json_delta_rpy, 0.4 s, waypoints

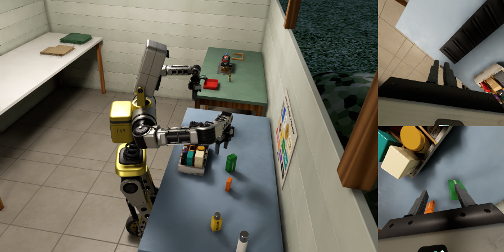R 474 -75 154, -1 0 -100, 77 64 -1, 66. L 389 460 196, 0 0 -100, 25 -97 0, 13. Base. Camera 86 -1414 1189, 12 83 -54, 99 -12 5

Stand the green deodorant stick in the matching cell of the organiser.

{"right": {"position": {"x": 67.2, "y": -7.3, "z": -8.7}, "rotation": {"roll": -0.4, "pitch": -0.9, "yaw": -13.8}}, "left": {"position": {"x": 0.0, "y": 0.2, "z": -0.2}}}
